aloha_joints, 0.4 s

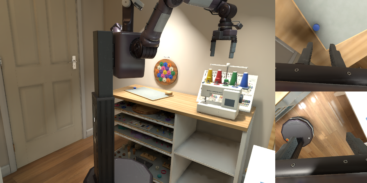R joints -2 143 5 96 -84 53 103, 399 -433 1201, 0 0 -100, 0 -100 0, 110. L joints -18 121 -21 84 -52 33 -105, 370 621 942, -1 0 -100, -34 -94 0, 37. Torso joints 716. Base. Camera -384 -1154 1251, 40 88 -25, 92 -40 3
[-0.308, 2.109, -0.360, 1.466, -0.908, 0.578, -1.836, 0.33, -0.032, 2.501, 0.090, 1.678, -1.462, 0.927, 1.795, 1.00, 0.716, 0.000, 0.000, 0.000]

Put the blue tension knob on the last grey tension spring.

[-0.467, 1.994, -0.226, 1.388, -0.900, 0.493, -1.579, 0.33, -0.032, 2.501, 0.090, 1.679, -1.462, 0.927, 1.795, 1.00, 0.716, 0.000, 0.000, 0.000]
